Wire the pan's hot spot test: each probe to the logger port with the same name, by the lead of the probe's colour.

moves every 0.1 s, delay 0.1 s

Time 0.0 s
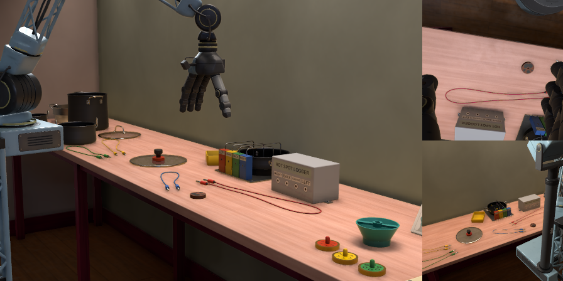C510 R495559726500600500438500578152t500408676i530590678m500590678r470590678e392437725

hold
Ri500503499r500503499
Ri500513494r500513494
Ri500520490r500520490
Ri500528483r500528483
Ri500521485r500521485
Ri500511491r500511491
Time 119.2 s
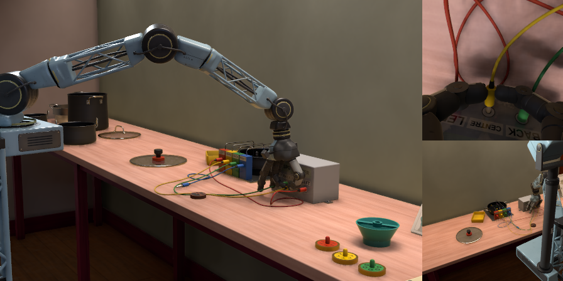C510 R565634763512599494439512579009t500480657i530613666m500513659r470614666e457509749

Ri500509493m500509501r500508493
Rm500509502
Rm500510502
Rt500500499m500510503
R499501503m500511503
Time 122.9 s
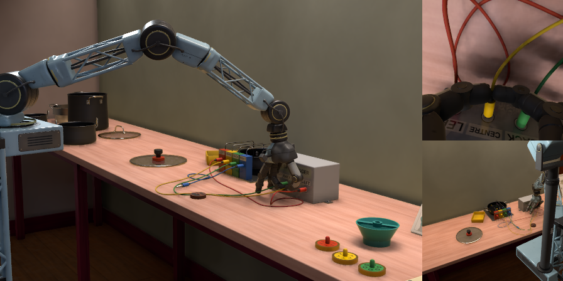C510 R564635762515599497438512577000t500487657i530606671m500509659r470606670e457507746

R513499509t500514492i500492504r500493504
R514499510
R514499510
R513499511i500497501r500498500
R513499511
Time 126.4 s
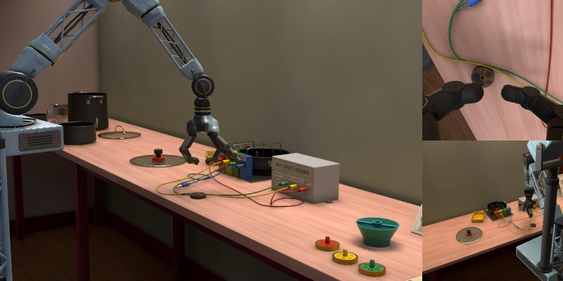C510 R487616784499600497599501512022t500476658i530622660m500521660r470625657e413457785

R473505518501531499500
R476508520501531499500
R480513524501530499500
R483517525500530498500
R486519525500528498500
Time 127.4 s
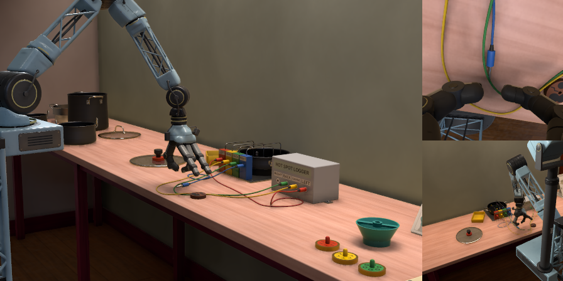C510 R469628805502600497566496425022t500476658i530622660m500521660r470625657e402463809

hold
hold
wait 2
R500500499
hold
R500499499
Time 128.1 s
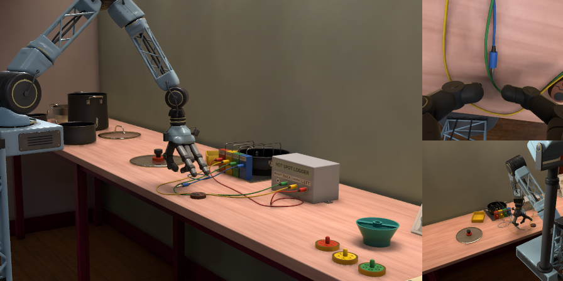C510 R469628805502600497565496424022t500476658i530622660m500521660r470625657e402463809

hold
hold
R505505502500498500500
R510511504500496500500
R516517506499493499500
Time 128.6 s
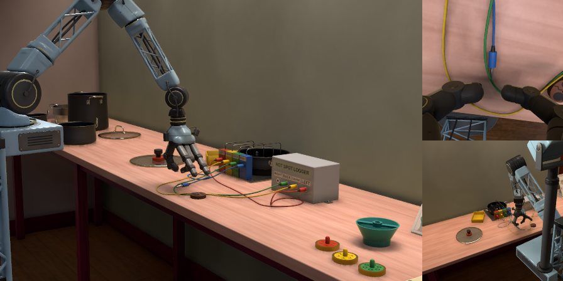C510 R470629806502600497567496425022t500476658i530622660m500521660r470625657e404465809

R518519507499492499500
R514518506500494499500
R508516503500497499500
R503512501
R501510500
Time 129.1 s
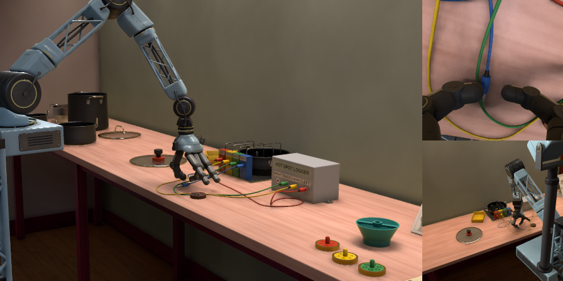C510 R477638808504600496573495432022t500476658i530622660m500521660r470625657e411473812

R502507498
R504505495
R506504493
R507503492e506504497
R508502491e506504497
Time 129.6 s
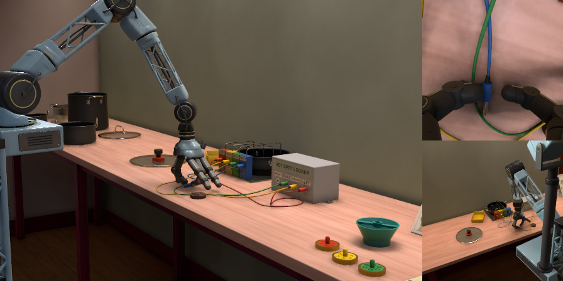C510 R479642806504600496573495432022t500476658i530622660m500521660r470625657e414475811

R508502492e506504497
R507503494
R505504496
R502504498
R501504499499499499500
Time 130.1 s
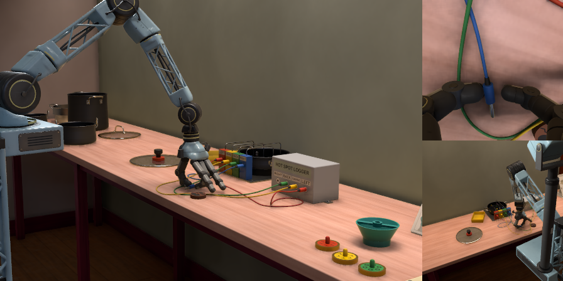C510 R482643803504600497573495432022t500476657i530622660m500521660r470625657e417477809

hold
hold
hold
R502502501500495500500t500500502
R503501502500490499500
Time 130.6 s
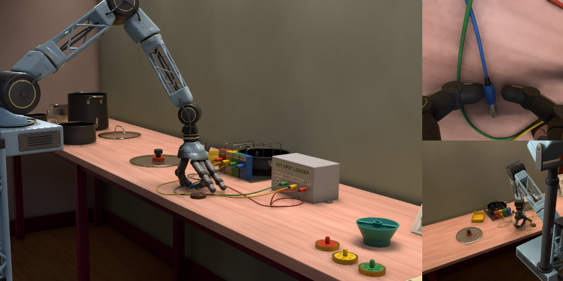C510 R482643804504600497575495434022t500476657i530622660m500521660r470625657e417477809

R503502503499489499500
R502504504499491499500
hold
hold
hold
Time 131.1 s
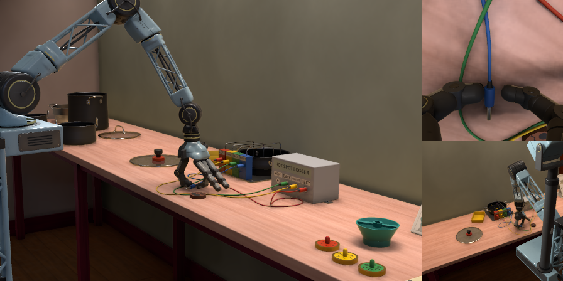C510 R483643805505600497583494445021t500477657i530622660m500521660r470625657e418476808

Rt500502501i500503497m500496500
Rt500504501m500495500
Rm500495500
Rm500495500
Rt500503501m500495500
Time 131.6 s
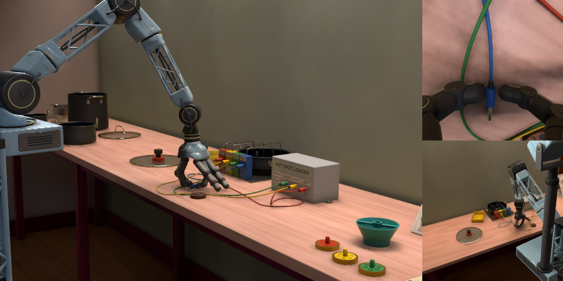C510 R483643805505600497583495445014t500480657i530621660m500517660r470625657e418476808

Rm500495500
Rt500498501m500499500
Rt500502499i500502498m500494496r500497502
Rt500506497i500498501m500488493r500493506
Rt500509496i500494504m500484491r500493506
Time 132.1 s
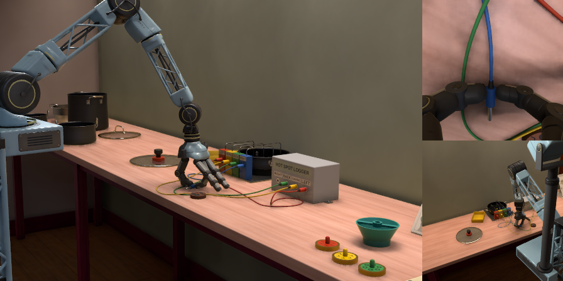C510 R483643805505600497583494445009t500480656i530620661m500513660r470623658e418476808

R501499499500499500500i500493505m500486492r500492506
R501493499i500495503r500492506
R504485497500495500500t500509497i500498502m500486493r500492506
R510478493500488500500r500492505
R518477486500481500500i500502499r500492505
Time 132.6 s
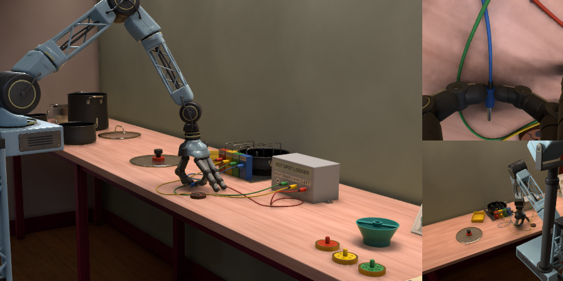C510 R484639804505600497586494450006t500481657i530607671m500511659r470611668e417473804

R524481481500474500500m500486492r500492505
R526486480500469501500r500492505
R527488479500468501500r500492504
R526491480500468501500
R525493483500468500500
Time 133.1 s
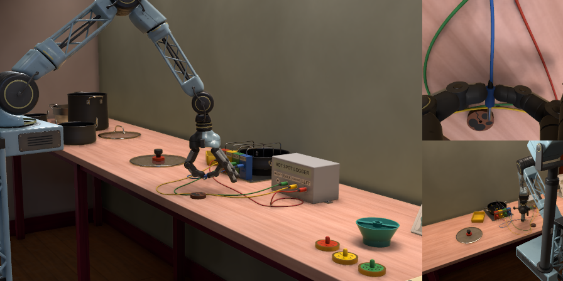C510 R497631794505600500600495499006t500481657i530607671m500511660r470598675e425469787

R524495485500468500500i500501499r500497501
R522497486500469501500
R522498486499469501500
R522498487499468501500
R522497487499468501500
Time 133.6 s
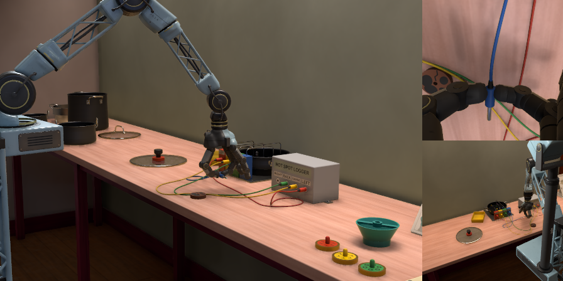C510 R510629787502600501583497555006t500481657i530603673m500511660r470595676e433472772

R522497486499468501500
R522498487499468501500
R522498488499468500500
R521498490498469500500e511512487
R521498492497469500500e511513491
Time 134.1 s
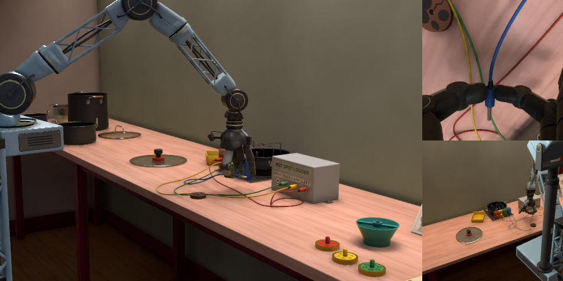C510 R521627780500600500537500593006t500481657i530603673m500511660r470595676e440478761

R521498495496468500500e510513493
R521498496496468500500e509513494
R521498497496469500500
R521498497495469499500
R522504499495470498500
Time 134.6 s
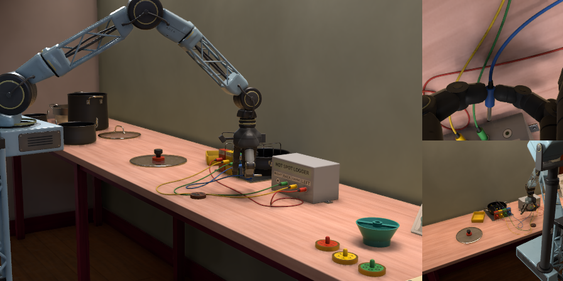C510 R533626777501600494479506598006t500481657i530603673m500511660r470595676e445485758

R524512501496473498500
R521519504498481498500
R516519505499491499500
R509513505
R503507503500500499500
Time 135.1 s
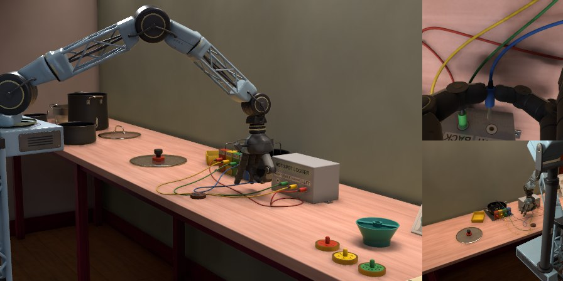C510 R543633778506599490447511584006t500481657i530603673m500511660r470595676e451496758

hold
hold
hold
hold
R504499504500499500500
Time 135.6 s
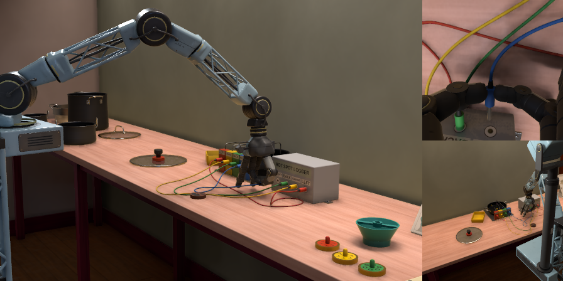C510 R544634779507599490447512584006t500481657i530603673m500511660r470595676e451496759

R508498508
R509499509
R509499507
R509499506500499500500
R509499506
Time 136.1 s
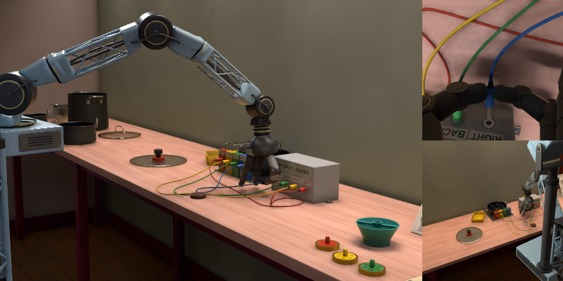C510 R548634782507599490447512584006t500481657i530603673m500511660r470595676e452500760

R508500506500497499500
R506499505500495499500
R504499503502494497500
R504499502503494496500
R502499501502496497500
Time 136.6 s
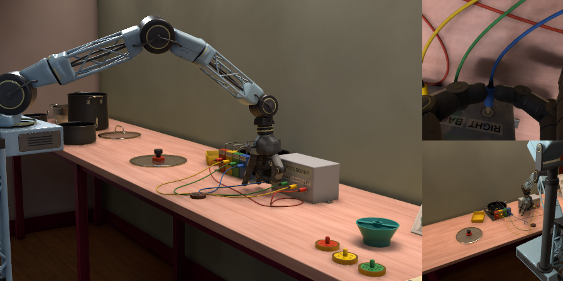C510 R551634784510599492441512580006t500481658i530603673m500511659r470595676e453501759

R501499501501498499500
hold
hold
R500500501t500507496i500504498m500490494
Rt500502499i500501499m500496498
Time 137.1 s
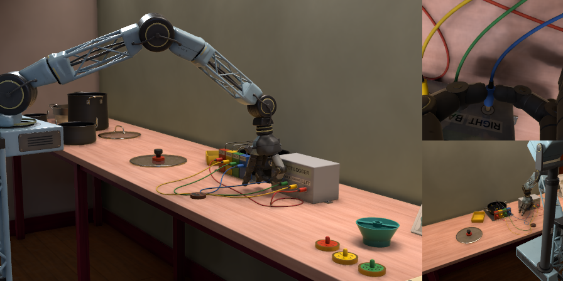C510 R552634785511599494439512578006t500481658i530603673m500511659r470595676e453500759

Rt500499500i500499500m500500501
Ri500499501m500501500
Ri500496502
Rt500499500m500501499
Rt500497499i500503498m500503499r500504498
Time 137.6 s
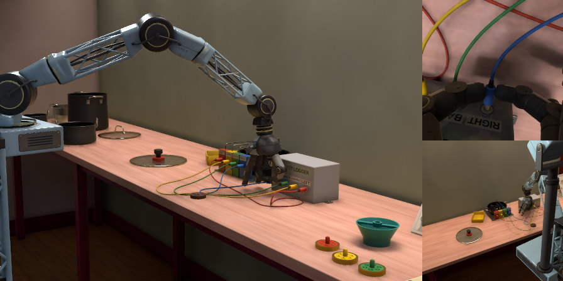C510 R552634785511599494439512578010t500480658i530601674m500513660r470595676e453500759

Rt500495499m500505499
Rt500496500
Rt500499500i500509494m500504500r500513493
R499500499t500502501i500514490m500502501r500516491
R496500496501499499500t500503501i500514490r500516490
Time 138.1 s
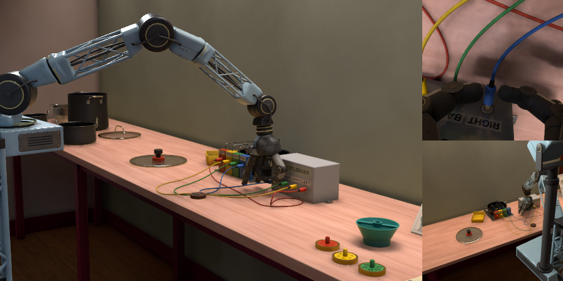C510 R552634785511599494439512578019t500476657i530609669m500518659r470604671e453500759

R492501493502499498500t500503500i500511491r500514490
R492502492502498497500i500507494r500511491
R495503496502498497500t500501500r500508494
R497503498i500505496
Ri500505496r500502498
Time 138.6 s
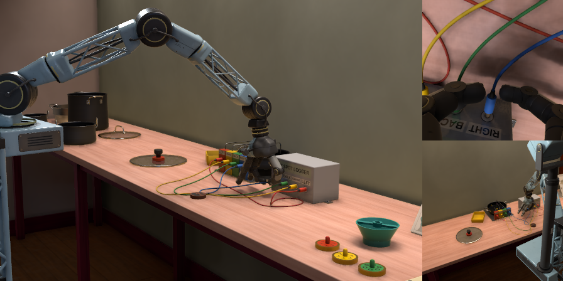C510 R549635782516599497437512577017t500479658i530621660m500519660r470624658e451496755

Ri500503497
hold
R500500500t500502500m500498500
Rt500505500m500495500
Rm500495500
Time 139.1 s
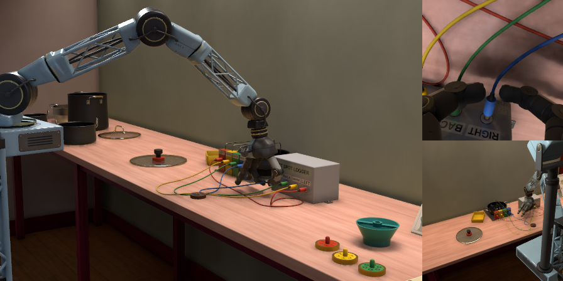C510 R549635782515599497437512577015t500479658i530622660m500518660r470624657e451496755

Rt500504500m500495500
Rt500504500m500495500
Rt500504500m500495500
Rt500504500m500495500
Rt500502498m500495497r500500501
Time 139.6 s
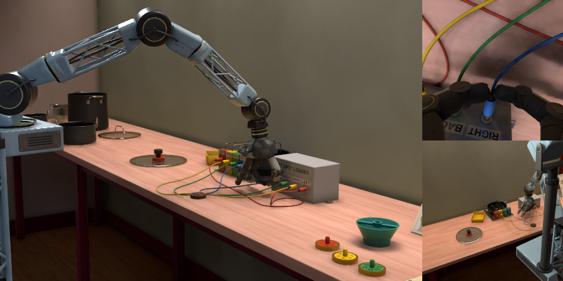C510 R549635782515599497437512577003t500485658i530622660m500511661r470624657e451496755

Rt500508494i500499500m500485491r500496504
Rt500514491i500496503m500477485r500493506
R501500501t500516490i500493505m500475483r500493506
R505500503t500515491i500494504r500492506
R509500506i500497502r500492506
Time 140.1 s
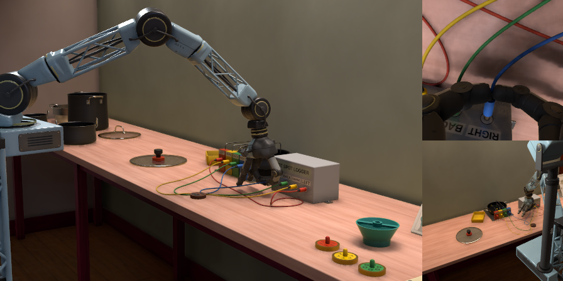C510 R549635782515599497437512577000t500487657i530611668m500509659r470618662e451496755

R512499508i500499500r500492506
R513499509r500492505
R513499509r500492505
R514499509i500504497m500476484r500492505
R514499509r500492504
